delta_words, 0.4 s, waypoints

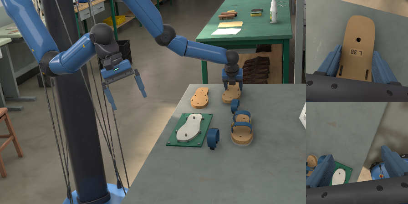R -127 467 1219, 28 94 -20, -95 24 -21, 94. L 330 716 1902, 13 84 53, 97 0 -24, 60. Base. Camera 741, -4 37 93, 99 10 0

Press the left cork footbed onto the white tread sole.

R right 0 L left 50 up 39 near 34 close 19 B500500500
